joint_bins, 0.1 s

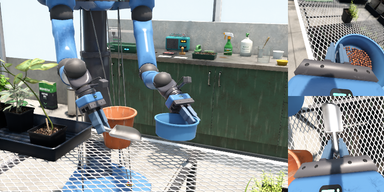R joints 5 48 60 20 -83 131, 781 -203 151, 43 30 -85, 69 -71 10, 22. L joints -13 36 67 -29 -49 -143, 815 129 145, 85 18 -50, 24 -97 7, 15. Torso joints 634. Camera 1764 -465 553, -89 37 -27, 38 92 1

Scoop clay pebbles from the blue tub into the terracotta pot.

128 128 127 128 129 128 0 128 128 127 128 129 129 3 135
